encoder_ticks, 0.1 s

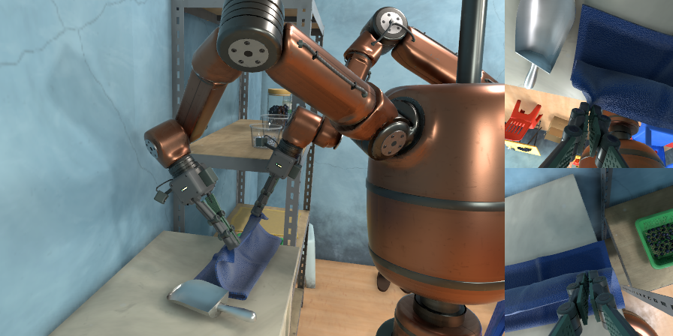R joints 147 -6 -107 102 91 -32 -80, 361 344 918, 31 26 -91, 66 -75 0, 4. L joints 28 122 -53 119 137 -80 39, 216 515 918, -46 -40 -80, 65 -76 0, 4. Torso joints 352. Camera -505 946 1296, 81 -54 -24, -55 -84 4
3716,1983,832,3213,3087,1687,1142,4,2368,3434,1441,3402,3602,1138,2494,4,352

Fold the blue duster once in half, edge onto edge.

3688,1925,773,3155,2999,1725,1212,6,2357,3364,1444,3343,3549,1142,2503,5,353
